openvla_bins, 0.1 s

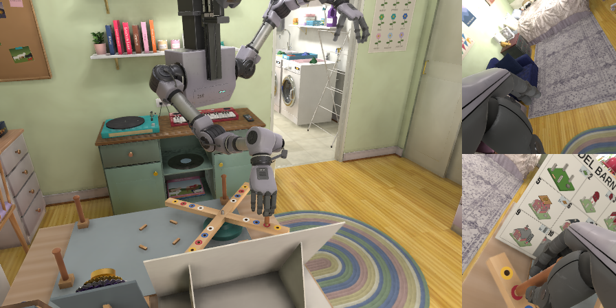R 112 173 949, -1 93 38, 7 37 -92, 12, tips 15 33 124, 22 59 125, 5 60 124, -11 54 122, -30 56 110. L 479 -472 1263, 3 91 42, -61 -32 73, 96, tips 15 12 123, 26 -105 124, 5 -106 125, -16 -106 122, -40 -102 103. Base. Camera 678, -3 -91 -42

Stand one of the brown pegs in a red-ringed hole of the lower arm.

129 130 129 128 128 128 22 128 128 128 128 128 128 128 128 128 128 128 128 128 128 128 128 128 128 128 128 128 255 128 128 128 128 128 128 128 128 128 128 128 128 128 128 128 128 128 128
